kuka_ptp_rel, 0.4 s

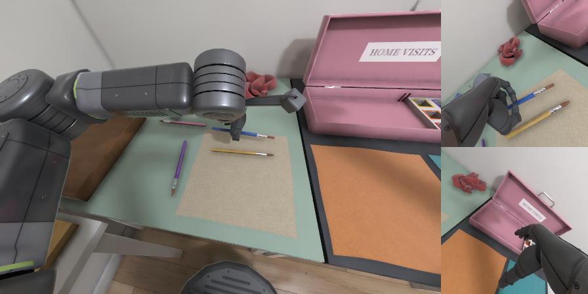R joints 139 69 -75 109 -90 98 -140, 504 -332 973, 0 0 -100, 100 0 0, 96, tips 15 -12 123, 21 106 124, 4 106 125, -13 107 122, -28 104 102. L joints 122 28 -85 115 66 -93 86, 540 46 815, 0 0 -100, -100 -1 0, 0, tips 18 -37 106, 21 -55 108, 7 -44 64, -10 -43 57, -22 -41 52. Torso joints 75. Base. Head 12 32. Camera 261 17 1116, 59 17 -79, 19 -98 -7

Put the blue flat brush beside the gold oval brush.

R: PTP_REL {A1 0.21, A2 -0.12, A3 0.12, A4 -0.15, A5 0.07, A6 0.20, A7 -0.03}
L: PTP_REL {A1 -0.31, A2 -0.13, A3 -1.24, A4 8.55, A5 -0.26, A6 -2.09, A7 7.87}
L: GRIP(0.2)
L: SET_middle({middle_x 0.0, middle_y -1.0, middle_z -0.7})
L: SET_ring({ring_x -0.3, ring_y -0.5, ring_z -0.9})
SET_torso({t1 -1.1})
